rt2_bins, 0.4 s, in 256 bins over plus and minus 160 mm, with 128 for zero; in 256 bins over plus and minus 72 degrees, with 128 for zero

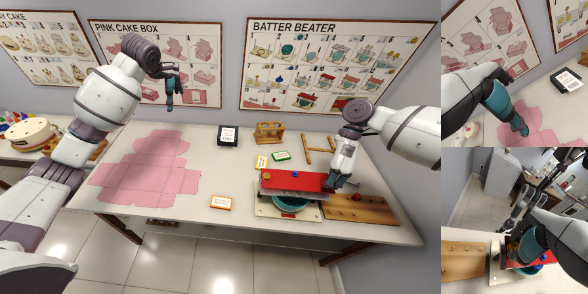R 504 -360 195, 0 -1 -100, -91 42 -1, 21, tips 22 37 153, 34 78 154, 9 78 154. L 744 287 347, 0 0 -100, -100 0 0, 119, tips 21 13 152, 30 -130 154, 6 -130 154. Base. Camera 108 10 748, 68 8 -73, 12 -99 0

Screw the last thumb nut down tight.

0 128 128 129 128 128 57 242 128 129 128 128 128 128 128 128 128 128 128 128 128 128 128 0 128 128 128 128 128 128 128 128 128 128 128 128
